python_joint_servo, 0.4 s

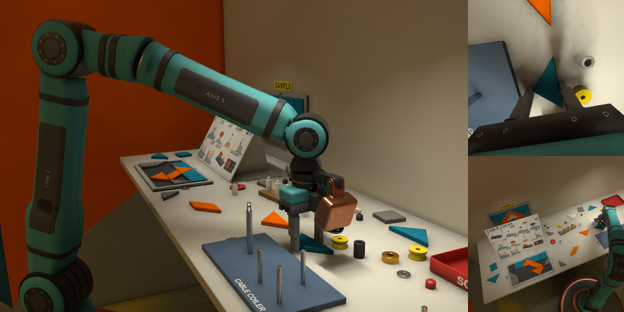R joints 55 6 108 0 65 48, 418 -515 17, 0 0 -100, 97 -24 0, 51. Camera -245 -1051 389, 64 74 -22, 75 -66 -3
arm.servo_j([0.965, 0.100, 1.893, 0.000, 1.142, 0.844])
arm.gripper.move(0.051)

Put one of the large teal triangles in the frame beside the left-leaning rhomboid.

arm.servo_j([0.957, 0.074, 1.859, -0.001, 1.206, 0.852])
arm.gripper.move(0.045)
